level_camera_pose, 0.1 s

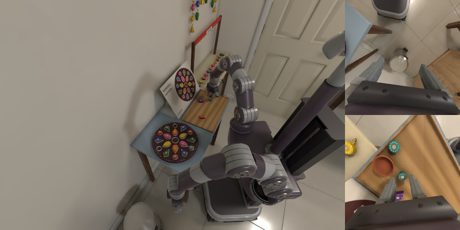R 285 975 1033, -1 100 1, 50 1 -86, 38. L -16 896 210, 0 100 0, 2 0 -100, 94. Base. Camera 1030, -4 76 65, 100 5 0
R571744508499600501550501414038 L496724303500600500502500400094 B500500500

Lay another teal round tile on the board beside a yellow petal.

R571748508
